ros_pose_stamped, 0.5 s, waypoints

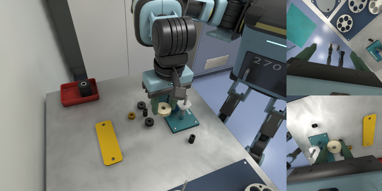R 541 -219 111, 1 0 -100, 86 -50 1, 42. L 483 130 216, 0 0 -100, 0 -100 0, 110. Base. Camera 837 -53 491, -55 -44 -71, -63 77 1
right_pose: {position: {x: 0.5411, y: -0.2192, z: 0.1106}, orientation: {x: 0.867, y: 0.499, z: 0.005, w: 0.000}}
right_gripper: {position: 0.0421}
left_pose: {position: {x: 0.4829, y: 0.1302, z: 0.2160}, orientation: {x: 1.000, y: 0.000, z: 0.000, w: 0.000}}
left_gripper: {position: 0.1100}
base: {forward: 0.0000, left: 0.0000, turn_left: 0.000}

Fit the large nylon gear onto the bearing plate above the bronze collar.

right_pose: {position: {x: 0.4597, y: -0.2294, z: 0.1512}, orientation: {x: 0.867, y: 0.498, z: 0.001, w: -0.003}}
right_gripper: {position: 0.0321}
left_pose: {position: {x: 0.4827, y: 0.1301, z: 0.2162}, orientation: {x: 1.000, y: 0.000, z: 0.000, w: 0.000}}
base: {forward: -0.0001, left: -0.0004, turn_left: 0.001}
